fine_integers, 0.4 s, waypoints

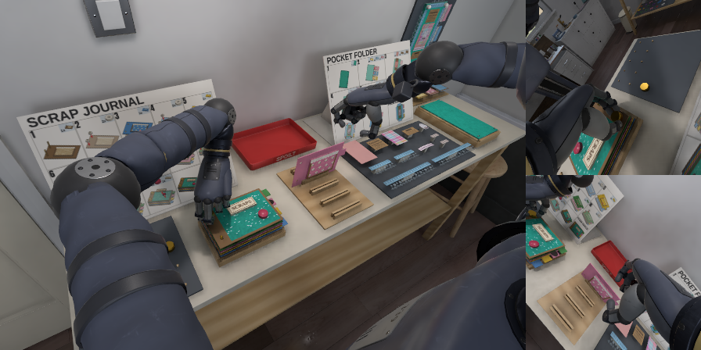R 470 -275 219, 0 0 -100, 94 35 1, 23, tips 16 20 107, 17 74 107, 6 44 74, -10 40 66, -22 39 59. L 512 84 78, 0 0 -100, 84 -55 0, 16, tips 15 -31 124, 24 -63 125, 5 -62 125, -9 -40 58, -21 -41 52. Base. Camera 106 206 598, 61 -39 -69, -50 -86 6
47028,-27465,21879,17915,25770,63,2349,1603,2019,10672,1662,7361,10732,603,4375,7442,-988,4036,6627,-2160,3935,5945,51165,8364,7840,-27612,-14924,-49,1640,1451,-3108,12362,2355,-6257,12507,515,-6238,12473,-945,-4042,5797,-2117,-4102,5235,0,0,0

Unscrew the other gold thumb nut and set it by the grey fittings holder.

47017,-27442,21883,17914,25770,61,2336,1613,2037,10674,1638,7329,10737,605,4407,7403,-965,4035,6645,-2143,3943,5946,51133,8358,7774,-22519,-21947,11,166,1750,-5493,11450,2163,-5086,12106,515,-5191,12047,-1046,-4165,5674,-2127,-4178,5144,-2,-1,-2
